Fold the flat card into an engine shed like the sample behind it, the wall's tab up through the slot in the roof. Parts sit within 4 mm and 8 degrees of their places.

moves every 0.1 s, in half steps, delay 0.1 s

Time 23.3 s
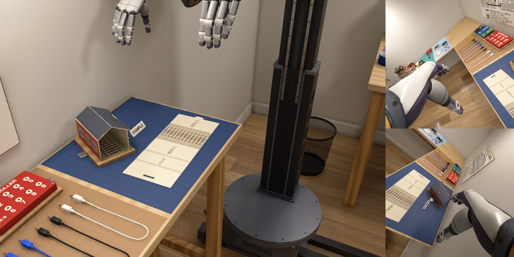C533 R457601536500600500455500411096t515488623i521606624m504606625r487607622l472604602e496589625 L513569451500600500546500589096t515512623i521394624m504394625r487393622l472396602e605533455

hold
B500505500
B500516500
B500532500
B500546500
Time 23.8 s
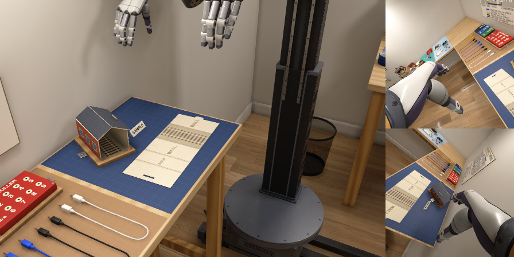C533 R461601534501600500455500411096t515488623i521606624m504606625r487607622l472604602e501589623 L516569449501600500546500589096t515512623i521394624m504394625r487393622l472396602e610533452

B500556500
B500559500
B500557500
B500548500
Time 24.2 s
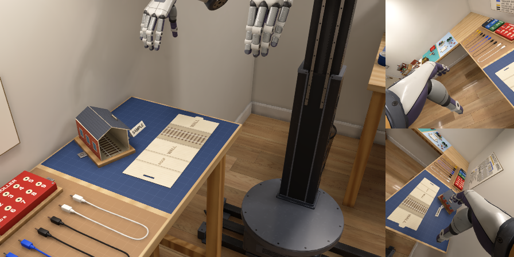C533 R485600522500600500455500411096t515488623i521606624m504606625r487607622l472604602e523589612 L541569436500600500545500589096t515512623i521394624m504394625r487393622l472396602e632533441

B500535500
B500519500
hold
hold
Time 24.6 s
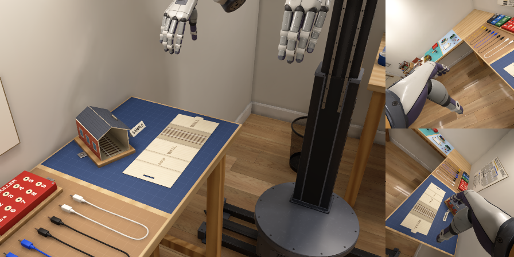C533 R494600517500600500455500411096t515488623i521606624m504606625r487607622l472604602e532589607 L550569432500600500546500589096t515512623i521394624m504394625r487393622l472396602e641533437

hold
hold
hold
hold
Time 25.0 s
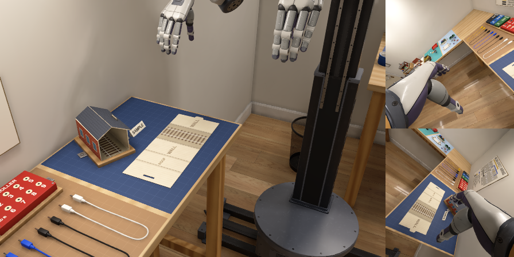C533 R492601518500600500455500411096t515488623i521606624m504606625r487607622l472604602e531589607 L547569433500600500546500589096t515512623i521394624m504394625r487393622l472396602e640533437

R502502499 L502504499 B500500500
R498516501e500516500 L498516501e500516500
R497534502e500534500 L495532504e500532500
R498550501e501546502 L497548502e500548500
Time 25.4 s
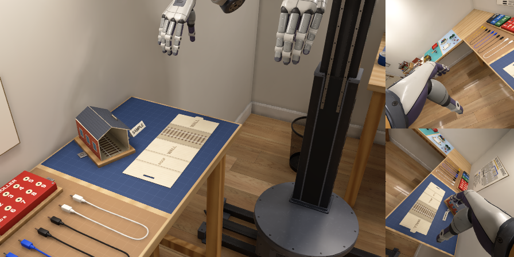C533 R492604518500600500455500411096t515488623i521606624m504606625r487607622l472604602e531592607 L548573433500600500546500589096t515512623i521394624m504394625r487393622l472396602e640536437

R500556497e504548502 L500556497e500552500
R502556499e506548501 L503556498e501552502
R502548499e503546500 L502550499e502548499
R500542500e500544500 L498542501e500542500
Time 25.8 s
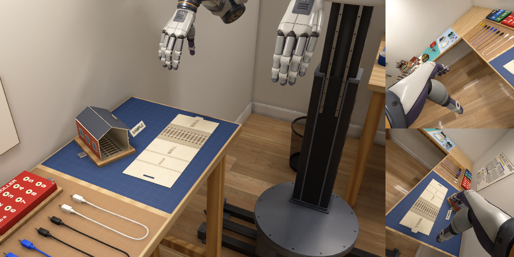C533 R492615518500600500455500411096t515488623i521606624m504606625r487607622l472604602e532601608 L548583432500600500546500589096t515512623i521394624m504394625r487393622l472396602e641546437

R498544501e500544500 L498542501e500544500
R498544501e500544500 L498542501e500542500
R500538500e497542500 L500538500e500540500
R502526499e490538497 L502528499e499534498
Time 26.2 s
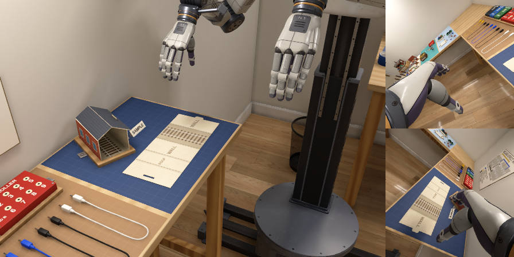C533 R492623518500600500455500411096t515488623i521606624m504606625r487607622l472604602e532610608 L548592433500600500546500589096t515512623i521394624m504394625r487393622l472396602e640555437

hold
hold
hold
hold
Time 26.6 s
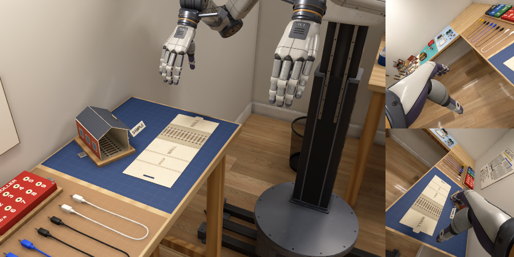C533 R492624518500600500455500411096t515488623i521606624m504606625r487607622l472604602e531613607 L548593433500600500546500589096t515512623i521394624m504394625r487393622l472396602e640557437

hold
R500502500
Rm500497500
Ri498500500m500480498r500487501l500497502
Ri496500500m500453483r500460494l502476507
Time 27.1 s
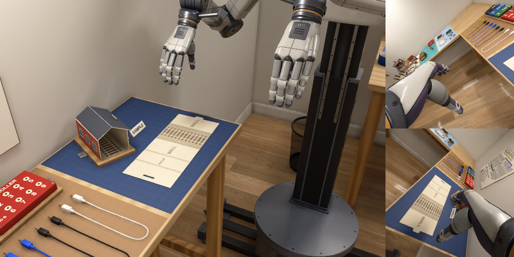C533 R492625518500600500455500411096t515488623i521606624m504604625r487606622l472604602e531613607 L548593433500600500546500589096t515512623i521394624m504394625r487393622l472396602e640557437

Ri495500500m502444459r502439468l506444494
Rm503461454r503450451l507439465
Ri498500500m502485468r502476457l504463454
Rr501495478l501491465
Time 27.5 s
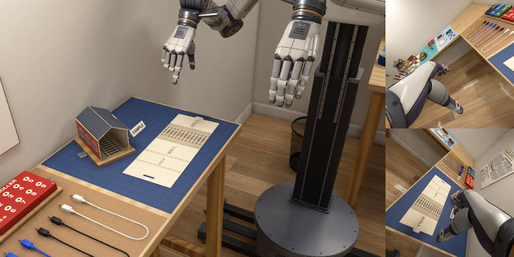C533 R492625518500600500455500411072t515488623i516604624m506544582r490541583l478540584e531613607 L548593433500600500546500589096t515512623i521394624m504394625r487393622l472396602e640557437

Rm500500496l500500488
Rr500500495l501501495
Rr500501496 Lt509495502i500496498m500499500
Rr500500498 Lt540471500i501488494m500489498r500496499l500499499
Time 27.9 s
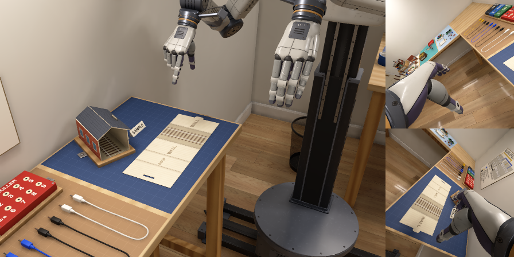C533 R492625518500600500455500411072t515488623i515605624m506544575r490540568l479538561e531613607 L548593433500600500546500589096t515512623i521394624m504394625r487393622l472396602e640557437

Rr500500499 Lt558440485i504472483m500473493r498485494l497496497
Rr500500499 Lt547416465i505465474m500465486r497477489l493488491
Lt506413453i505471476m500471483r496474484l489482485
Lt482440465i502487487m500485489l491484485
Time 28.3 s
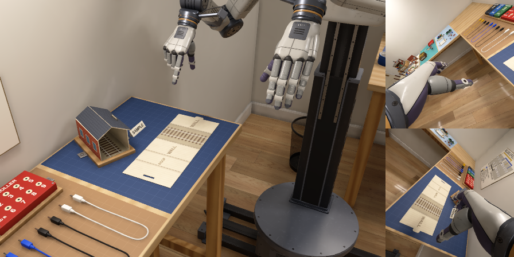C533 R492625518500600500455500411072t515488623i515605624m506544574r490540567l479539560e531613607 L548593433500600500546500589062t580441601i525366607m504362615r485374614l468390598e640557437

Li501495494m501490491r498490492l495492491
Lt487491496i500499498r499491491l498497496
Rt500502501i500498501 Lm500495495
R512514503498500501500t500512501i500489501 L499508511500508500500t497499500
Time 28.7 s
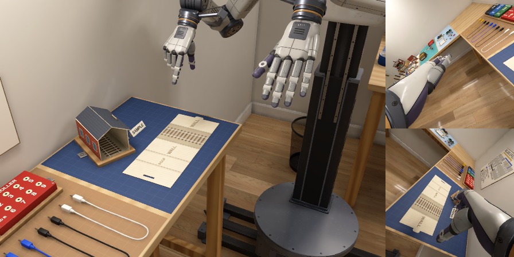C533 R492625518500600500455500411072t515488623i515605624m506544574r490540566l479539560e531613607 L548593433500600500546500589029t557397575i526357597m505348604r483357600l461378586e640557437

R531534506496498501500i500488501 L496516527502516499500t499499499r500499499l500500499
R552558510492496503500t500513501i500488498 L494528543502526499500
R563574511491496505500i500488489 L492536555502536499500
R563584511491498505500t500503498i500486483 L491544559502540499500
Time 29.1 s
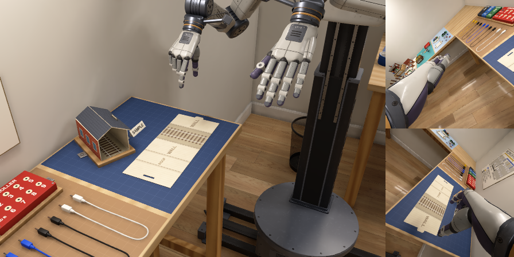C533 R499633519498600497456496410050t515502625i516590624m506544574r490540566l479539560e545615613 L547597439501600501557499582029t556396574i526357597m504347602r482355597l460378585e641560437

R553584509492498503500t500506493i500493489 L488546558502542499500
R538582503494498502500t500510485i500497492 L484548554502540499500
R524582498496498501500t501514489i500498500 L483554552503540498500e501522504
R513580497t500499500i500499498 L480554549503540498500e495520507
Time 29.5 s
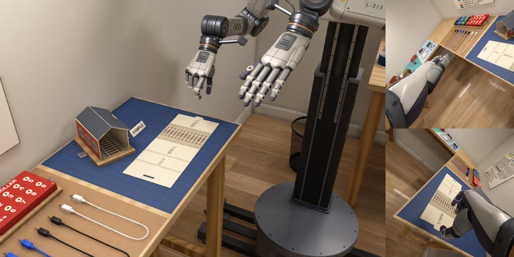C533 R509649520496600492458491410034t516512615i516579609m506544574r490540566l479539560e560615617 L545607450502600501578498563029t556396574i526357597m504347602r482355598l460378585e642566438

R506576498498500501500t500500498 L479556547502542499500e492524509
R503562498t499502498i500497499r500500499 L479558545502540499500e490526510
R503548498t500515494i501489498m500500497r500500497l500500498 L480562542502538499500
R500526497t500501494i500501499m500499500r500501500l500500499 L477560539502538499500
